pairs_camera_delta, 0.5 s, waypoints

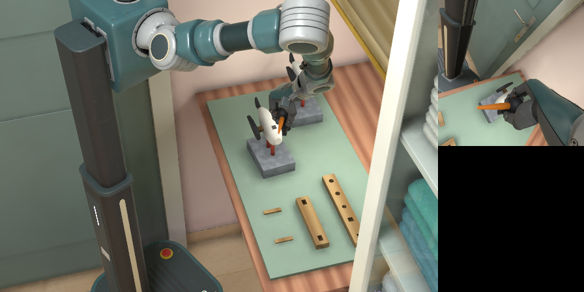R 174 -70 1855, 10 71 70, -71 -45 55, 11, tips 15 32 124, 25 58 126, 6 58 125, -10 43 56, -22 41 51. Base. Camera 2290, -3 -71 -70

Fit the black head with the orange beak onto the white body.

position x=-33 y=-33 z=+15 rotation rx=-2.1 ry=-19.5 rz=-20.5 grip=-11 thumb thumb_x=+2 thumb_y=+17 thumb_z=-6 index index_x=-3 index_y=-11 index_z=-4 middle middle_x=+0 middle_y=-8 middle_z=-3 ring ring_x=+0 ring_y=+0 ring_z=+0 little little_x=+1 little_y=+0 little_z=+0 | base forward=+0 left=+0 turn_left=+0.0
